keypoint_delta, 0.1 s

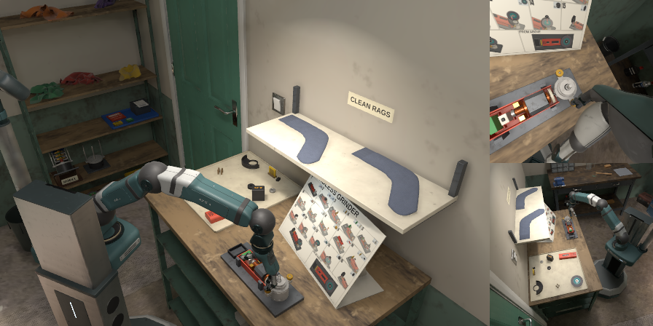R 13 1010 939, -50 80 34, 66 60 -45, 96, tips 15 -12 123, 21 103 125, 4 106 125. Base. Camera 1139, -1 54 84, 100 2 0

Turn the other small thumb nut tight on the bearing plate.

R504500513460500390491500476t500500500i500504498m500500500
